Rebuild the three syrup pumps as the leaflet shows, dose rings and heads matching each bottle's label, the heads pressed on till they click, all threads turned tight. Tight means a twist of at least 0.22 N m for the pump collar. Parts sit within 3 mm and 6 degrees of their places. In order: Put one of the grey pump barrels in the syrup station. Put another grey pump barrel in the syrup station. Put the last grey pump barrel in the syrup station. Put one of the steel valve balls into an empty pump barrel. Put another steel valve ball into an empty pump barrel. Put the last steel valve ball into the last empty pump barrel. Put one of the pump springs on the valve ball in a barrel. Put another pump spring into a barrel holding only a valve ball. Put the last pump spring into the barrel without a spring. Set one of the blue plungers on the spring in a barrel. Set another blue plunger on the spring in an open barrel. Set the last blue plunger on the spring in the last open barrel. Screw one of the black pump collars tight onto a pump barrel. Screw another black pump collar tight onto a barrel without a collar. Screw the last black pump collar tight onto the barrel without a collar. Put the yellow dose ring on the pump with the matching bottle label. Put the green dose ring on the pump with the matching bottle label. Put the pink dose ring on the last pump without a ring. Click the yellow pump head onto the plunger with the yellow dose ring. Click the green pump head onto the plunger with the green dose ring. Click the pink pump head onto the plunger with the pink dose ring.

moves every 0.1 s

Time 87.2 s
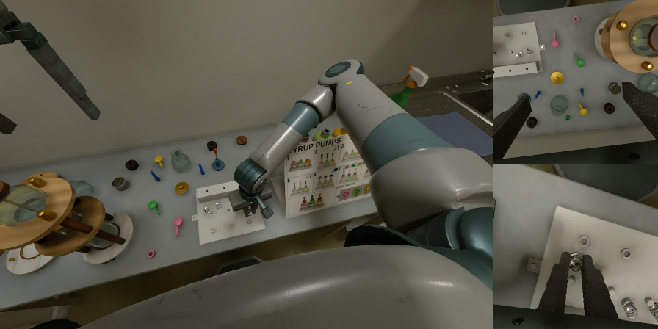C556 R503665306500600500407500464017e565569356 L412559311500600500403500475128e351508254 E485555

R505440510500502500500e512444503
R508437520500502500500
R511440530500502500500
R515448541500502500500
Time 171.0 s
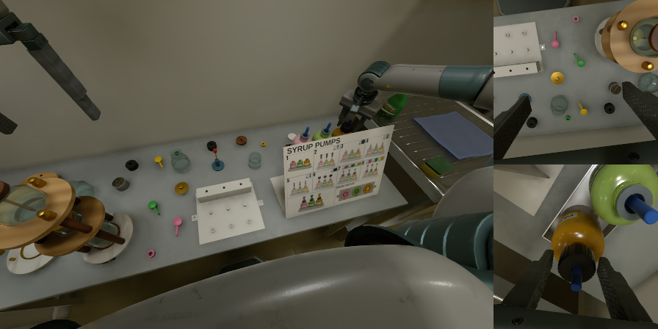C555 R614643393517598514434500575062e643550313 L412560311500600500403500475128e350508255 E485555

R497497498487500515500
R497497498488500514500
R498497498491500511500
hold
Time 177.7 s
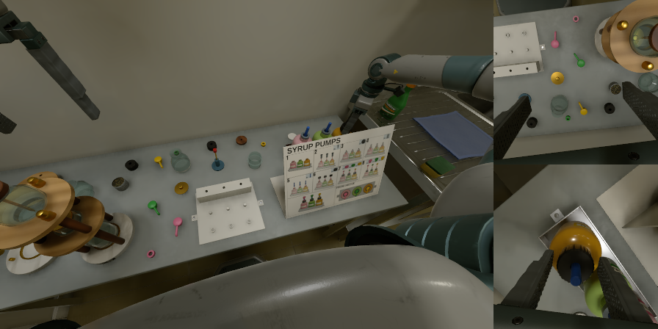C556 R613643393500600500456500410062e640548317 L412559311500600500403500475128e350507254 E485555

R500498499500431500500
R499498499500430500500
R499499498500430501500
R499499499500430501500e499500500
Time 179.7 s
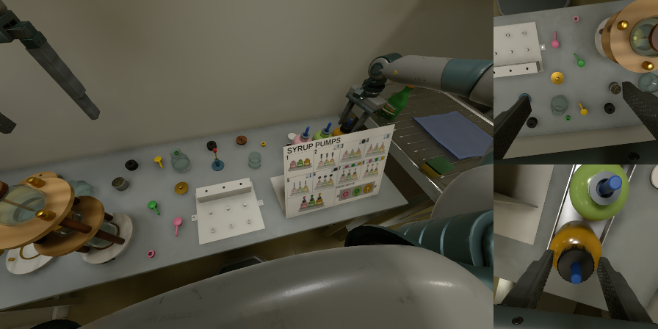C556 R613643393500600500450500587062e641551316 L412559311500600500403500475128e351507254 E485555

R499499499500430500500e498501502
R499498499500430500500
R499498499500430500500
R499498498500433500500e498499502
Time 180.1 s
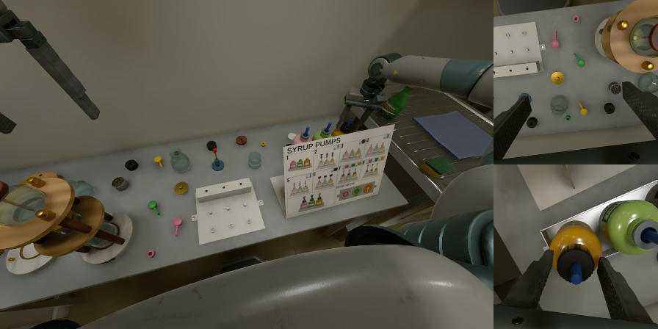C556 R613643393500600500405500532062e641552316 L412559311500600500403500475128e350507254 E485555

R500499498500452500500
hold
hold
hold
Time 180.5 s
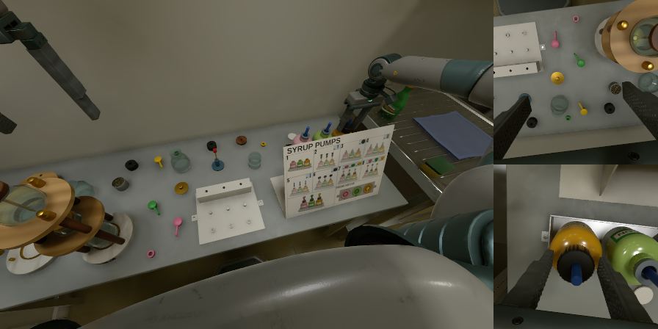C556 R613643393500600500402500480062e641551316 L412559311500600500403500475128e350507254 E485555

hold
hold
R499498499500500500479
hold
hold
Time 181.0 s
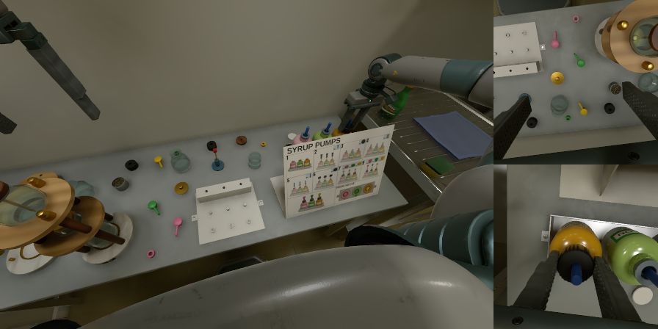C556 R613643393500600500402500480047e641551316 L412559311500600500403500475128e350508254 E485555

hold
R500499499500512500500
R500499499500534500493
R500499499500554500500
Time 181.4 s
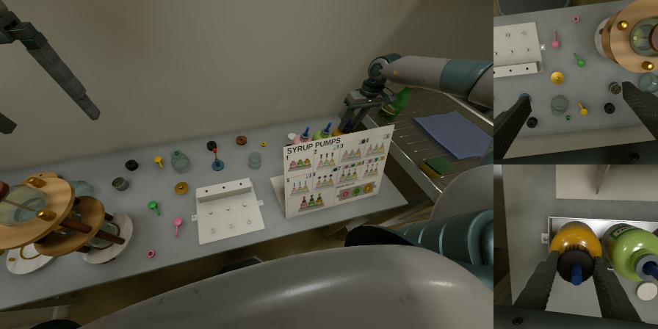C556 R613643393500600500400500494047e641552316 L412559311500600500403500475128e350507254 E485555

R500499499500565500504
R500499499500569500500e498498502
R500499499500570500500
R500499499500570499500
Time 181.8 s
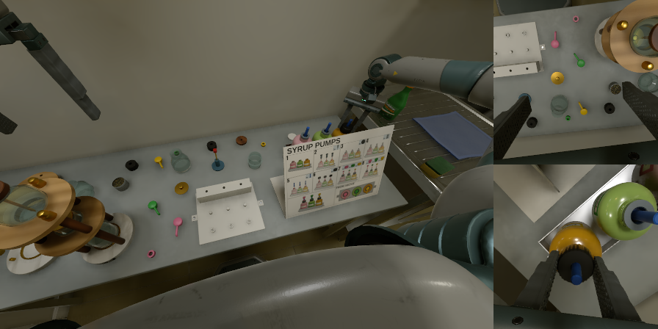C556 R613644393500600500425500566047e641552316 L412560311500600500403500475128e350508254 E485555

R500499499500570499500
R500499499500570500500e497498503
R500499499500571500500
R500499499500571499500
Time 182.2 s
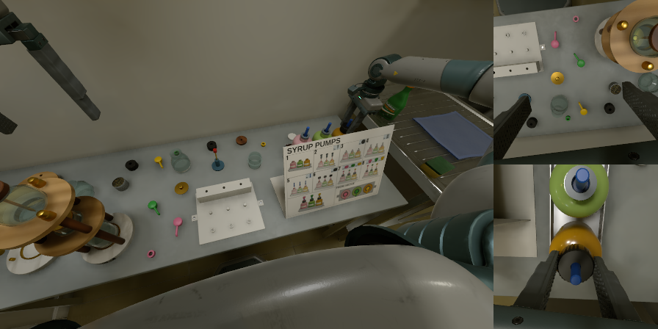C556 R613643393500600500487500599047e641551316 L412560311500600500403500475128e350508254 E485555

R500499499500570500500
R500499499500570500500e497499504
R500499499499570500500
R500499498499570500500
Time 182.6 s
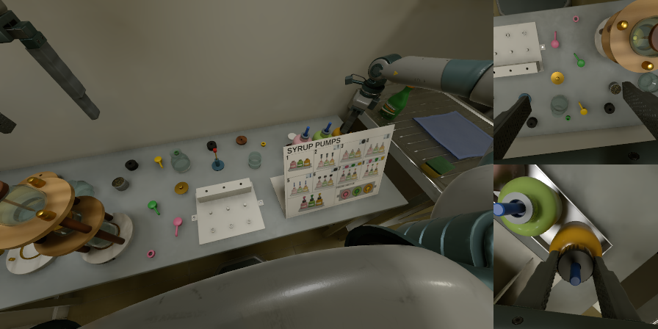C556 R613643393500600500572500569047e641551316 L412559311500600500403500475128e351507254 E485555

R500499498499570500500e496498505
R500499498499571500500
R500499498500571500500
R500499498500570500500
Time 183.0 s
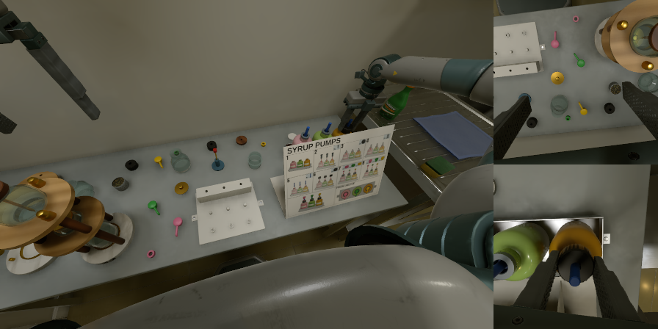C556 R613643393500600500600500494047e641550316 L412559311500600500403500475128e351507254 E485555

R499499498500570500500e497497503
R499499498500570500500
R499499499500570500500
R499499499500570500500
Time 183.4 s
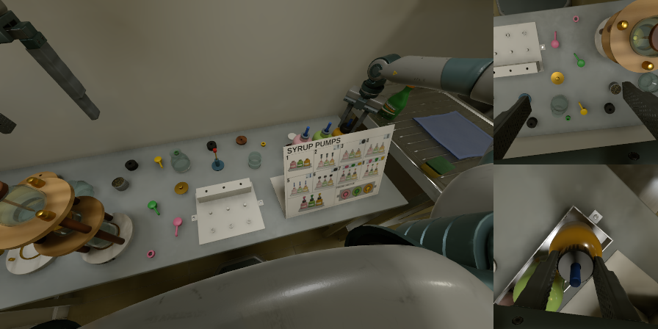C556 R613643393500600500563500422047e640549316 L412559311500600500403500475128e350507254 E485555

R499499499500570500500
R499499499500570500500e497497503
R500499499500570500500
R500499499500571500500
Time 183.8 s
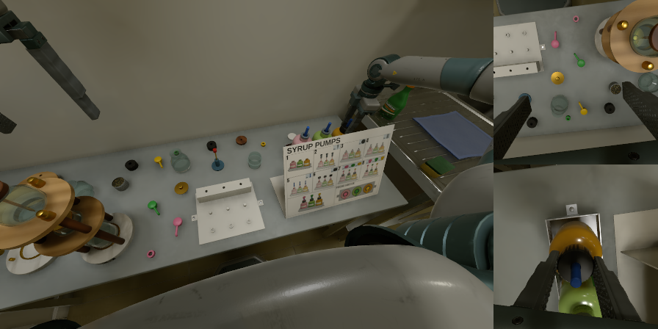C556 R613644393500600500486500401047e640549317 L412559311500600500403500475128e350507254 E485555

R500499499500571500500
R499499499500558500500
R499499499500536500500
hold
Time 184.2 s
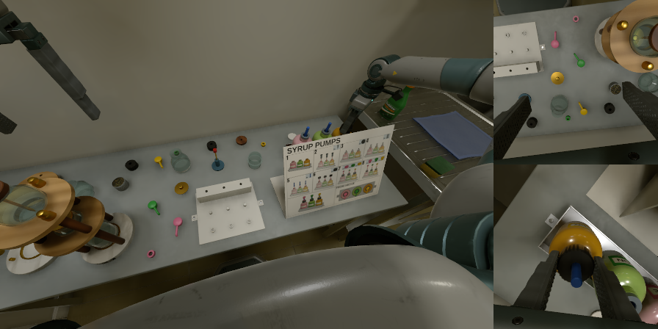C556 R613644393500600500426500433047e640550317 L412559311500600500403500475128e350507254 E485555

hold
hold
hold
R500499499500500500515
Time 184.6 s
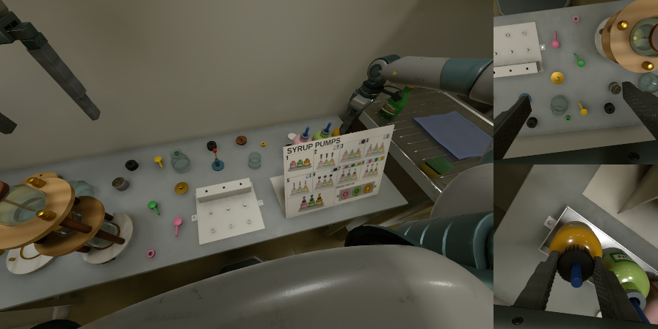C556 R613644393500600500423500436047e640550317 L412559311500600500403500475128e350508254 E485555

hold
hold
hold
R499498498501496500500
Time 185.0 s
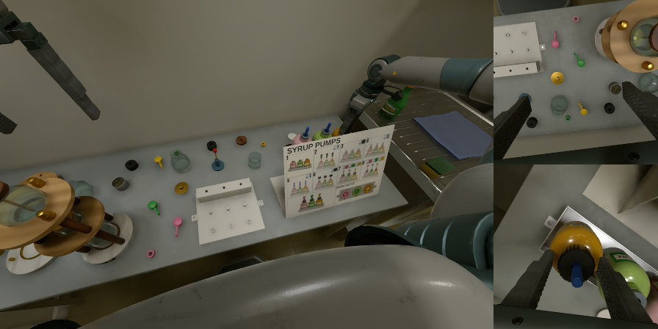C556 R613644393500600499423499436062e640550317 L412559311500600500403500475128e350508254 E485555

R499498498501477500500e498496502
R499498499500456500500
R499498499500440500500
R499498499500433500500
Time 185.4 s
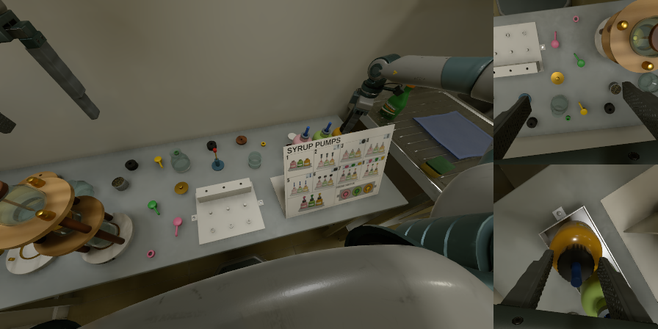C556 R613643393500600500464500407062e640549317 L412559311500600500403500475128e351507254 E485555

R500499499500431500500
R500499499501430500500e499500501
R500499499501430500500
R500498498500430500500
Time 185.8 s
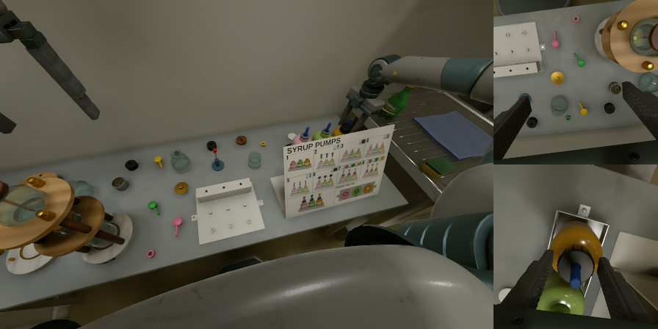C556 R613644393500600500534500406062e640549316 L412559311500600500403500475128e350507254 E485555

R499498498500431500500
R499499499500431500500
R500499499500431500500e498500502
R500498499501430500500
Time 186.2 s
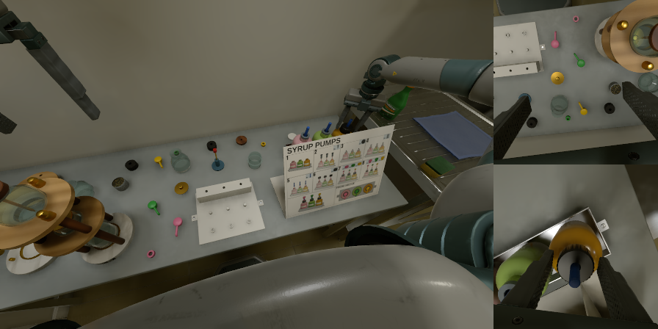C556 R613644393500600500596500470062e640550316 L412559311500600500403500475128e350508254 E485555

R499498499500430500500
R499499499500430500500
R499499499500431500500
R499499498500431500500e498500502
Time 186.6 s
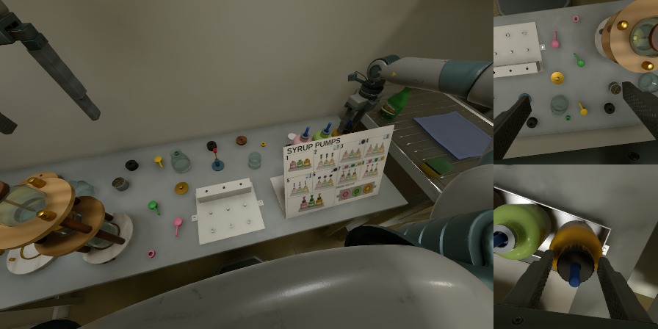C556 R613644393500600500587500550062e641551316 L412560311500600500403500475128e350508254 E485555

R499498499500431501500
R499498499500430500500
R500498499500430500500
R500499498500430500500e498499502
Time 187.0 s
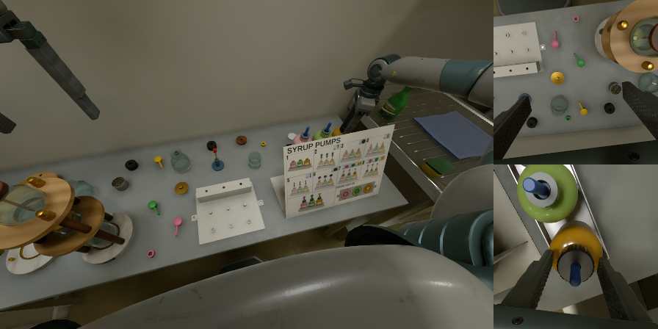C556 R613644393500600500532500595062e641551316 L412559311500600500403500475128e351507254 E485555

R500499499500431500500
R499499499500434500500
R499499499500453500500
hold
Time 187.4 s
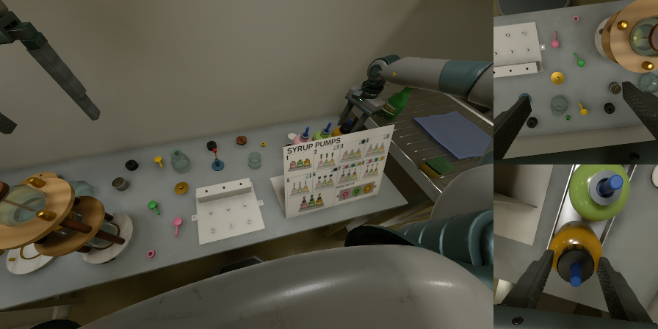C556 R613644393500600500459500591062e641551316 L412559311500600500403500475128e350507254 E485555

hold
R500498498500498500500
hold
hold
hold
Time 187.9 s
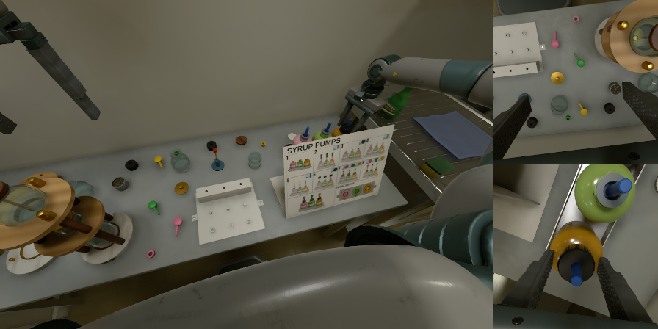C556 R613644393500600500453500588062e641551316 L412559311500600500403500475128e350507254 E485555

R499499499500500500479
hold
hold
hold
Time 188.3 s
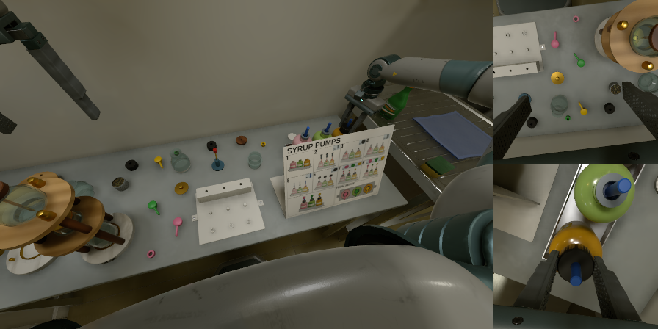C556 R613644393500600500453500588047e641551316 L412559311500600500403500475128e350508254 E485555

R499499499500512500500
R499499499500534500493
R499499499500554500504
R499499499500565500500e497497503
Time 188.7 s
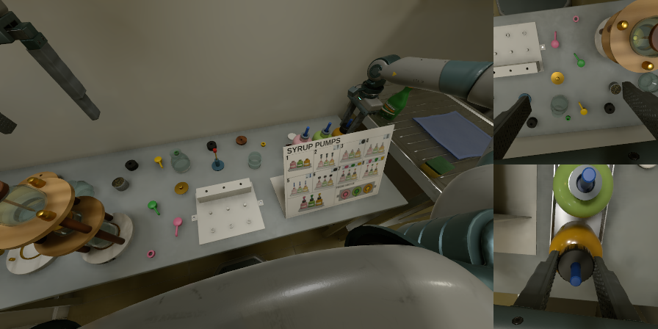C556 R613644393500600500482500598047e641552316 L412559311500600500403500475128e350508254 E485555

R500499499500568500500
R500499499500569500500
R500499499500570500500
R500499499500570500500
